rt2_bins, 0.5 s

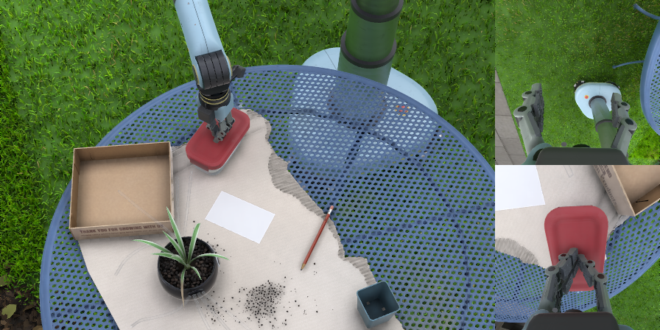R 291 -565 807, 1 0 -100, -79 -61 -1, 0. L 500 242 873, 0 0 -100, 0 -100 0, 104. Camera 1201 -826 2207, -49 18 -85, 36 93 -1

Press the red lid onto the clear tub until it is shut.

0 128 128 118 128 128 128 255 128 128 128 128 128 128 0
